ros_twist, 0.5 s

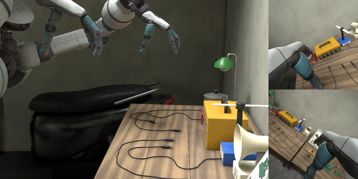R 494 -487 427, 0 0 -100, 100 0 0, 119, tips 21 -14 152, 30 130 154, 6 130 155. L 777 115 354, 0 0 -100, -100 0 0, 119, tips 22 14 152, 30 -130 154, 6 -129 155. Base. Camera 659 -1546 558, 1 98 -22, 100 -1 0

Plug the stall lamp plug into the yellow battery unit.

right_twist: {linear: {x: 0.000, y: 0.000, z: 0.000}, angular: {x: 0.00, y: 0.00, z: 0.00}}
right_gripper: {position: 0.119}
right_thumb: {thumb_x: 0.000, thumb_y: 0.000, thumb_z: 0.000}
right_index: {index_x: 0.000, index_y: 0.000, index_z: 0.000}
right_middle: {middle_x: 0.000, middle_y: 0.000, middle_z: 0.000}
left_twist: {linear: {x: 0.000, y: 0.000, z: 0.000}, angular: {x: 0.00, y: 0.00, z: 0.00}}
left_gripper: {position: 0.085}
left_thumb: {thumb_x: 0.000, thumb_y: 0.000, thumb_z: 0.000}
left_index: {index_x: -0.014, index_y: 0.000, index_z: -0.002}
left_middle: {middle_x: 0.006, middle_y: 0.132, middle_z: -0.119}
cmd_vel: {linear: {x: 0.000, y: 0.000}, angular: {z: 0.000}}
